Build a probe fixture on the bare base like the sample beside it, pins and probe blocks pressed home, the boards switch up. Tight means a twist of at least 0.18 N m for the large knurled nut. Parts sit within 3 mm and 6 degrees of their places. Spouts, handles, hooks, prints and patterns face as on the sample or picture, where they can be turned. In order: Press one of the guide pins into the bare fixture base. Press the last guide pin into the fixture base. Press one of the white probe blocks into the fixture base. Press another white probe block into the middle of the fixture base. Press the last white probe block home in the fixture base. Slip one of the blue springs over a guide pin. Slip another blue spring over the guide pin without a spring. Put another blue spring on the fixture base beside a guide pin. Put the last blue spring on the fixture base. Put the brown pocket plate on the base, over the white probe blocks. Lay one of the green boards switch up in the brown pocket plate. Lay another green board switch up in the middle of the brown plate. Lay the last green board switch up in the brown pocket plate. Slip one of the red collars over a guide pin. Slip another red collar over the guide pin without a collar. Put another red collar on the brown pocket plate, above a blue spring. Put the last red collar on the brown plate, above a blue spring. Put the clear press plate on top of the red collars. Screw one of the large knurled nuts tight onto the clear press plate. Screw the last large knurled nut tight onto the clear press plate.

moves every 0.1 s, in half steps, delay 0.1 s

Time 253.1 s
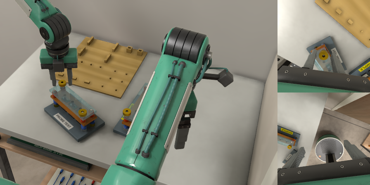C543 R530658389499600499516500401110e492638312 L448706476499600500598501521041e384603524

L498498496500476500494
hold
L500498498500502500494
hold
L498498498500500498494
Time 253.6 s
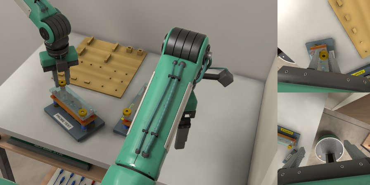C543 R530658388499600499516500401110e492638312 L447707476500600500592501539025e383604524

hold
L498498498500508500500
L498498498502546500500
L498498498502588500500
L498498498500608502500
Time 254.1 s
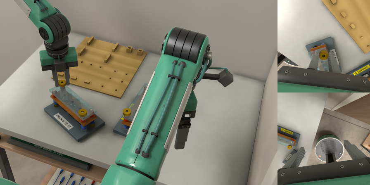C543 R530658389499600499516500401110e492638312 L448707476500600500599500517024e383603524

L498498498500610502500
L498498498502612500500
L498498498502612500500
L496500498502612502500
L496500498502612502500
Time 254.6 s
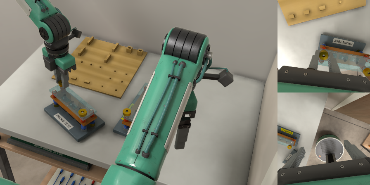C543 R530658389499600499516500401110e492638312 L448707476500600500565500424024e385602525

L496500500502612502500
L498500500500612502500
L498500500500610500504
L498500500502610500500
L498500500502612500500
